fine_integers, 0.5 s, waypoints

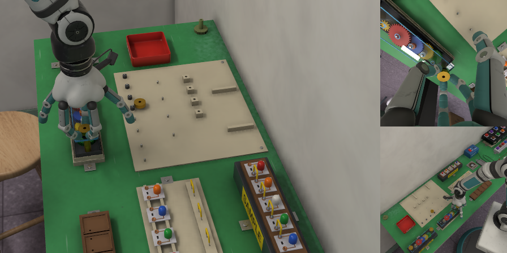R 383 -32 83, 0 0 -100, -53 -85 0, 23, tips 0 -19 147, 89 -29 145, 11 16 146, -12 16 147, -90 -29 145. Base. Camera 64 -922 904, 41 63 -66, 85 -53 1
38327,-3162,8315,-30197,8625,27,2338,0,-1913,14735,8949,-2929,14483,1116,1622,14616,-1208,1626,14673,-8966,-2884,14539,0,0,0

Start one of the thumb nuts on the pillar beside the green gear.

38297,-3172,8244,-24462,19682,30,825,0,-1149,14400,8996,-2926,14513,713,1178,14341,-764,963,14307,-8988,-2921,14509,-5,-2,0
